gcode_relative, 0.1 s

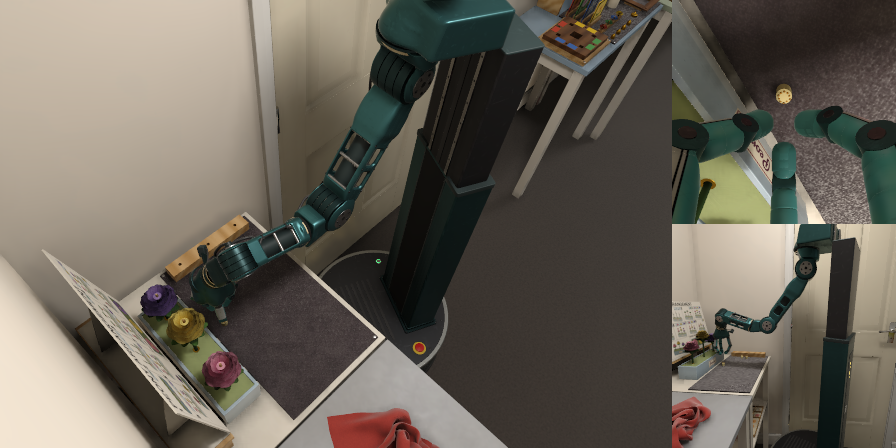R 551 149 88, -1 0 -100, -87 49 1, 18, tips 0 -18 151, 15 9 151, -14 8 151. Base. Camera 535 765 1249, -23 -53 -81, -94 34 5

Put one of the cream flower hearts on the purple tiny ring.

G91 G1 X0.1 Y0.0 Z-12.0 A-0.2 B-0.2 C-0.3 S22.0
